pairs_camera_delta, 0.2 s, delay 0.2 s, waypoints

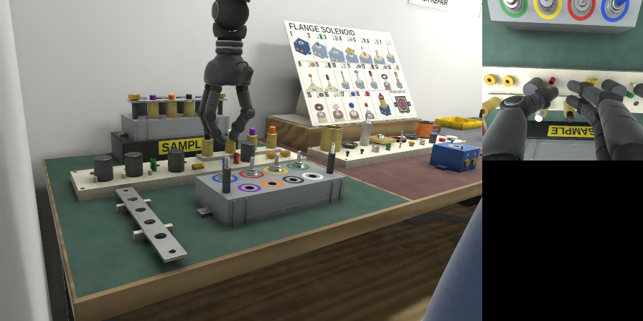R -34 -64 809, -4 96 28, -86 11 -49, 14, tips 0 -19 176, 15 17 178, -15 18 178. Base. Camera 268, 4 -96 -28

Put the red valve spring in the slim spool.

position x=+28 y=+7 z=+10 rotation rx=-1.8 ry=+39.0 rz=+11.6 grip=+1 thumb thumb_x=+0 thumb_y=+0 thumb_z=+0 index index_x=+0 index_y=+0 index_z=+0 middle middle_x=+0 middle_y=+0 middle_z=+0 | base forward=-1 left=+0 turn_left=+0.0
